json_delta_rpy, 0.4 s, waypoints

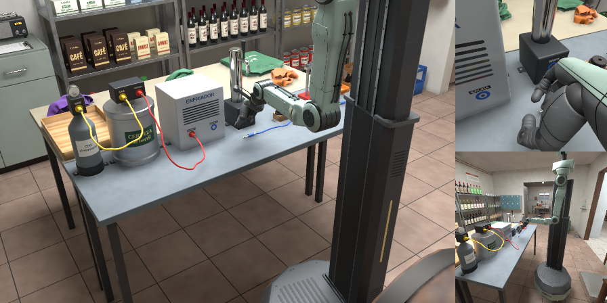R 196 -506 94, 47 -14 -87, -49 -86 -12, 13, tips 22 33 128, 23 79 130, 8 52 89, -13 48 79. Base. Camera 757 1101 947, -26 -82 -50, -94 33 -4

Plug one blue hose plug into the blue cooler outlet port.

{"arm": {"position": {"x": -102.1, "y": -36.3, "z": -38.2}, "rotation": {"roll": -5.0, "pitch": 1.9, "yaw": 26.6}, "thumb": {"thumb_x": 0.1, "thumb_y": 0.1, "thumb_z": 0.0}, "index": {"index_x": 0.0, "index_y": 0.0, "index_z": 0.4}, "middle": {"middle_x": 0.0, "middle_y": -0.1, "middle_z": -0.6}, "ring": {"ring_x": 0.0, "ring_y": 0.2, "ring_z": -0.2}}, "base": {"forward": -0.1, "left": 0.0, "turn_left": 0.0}}
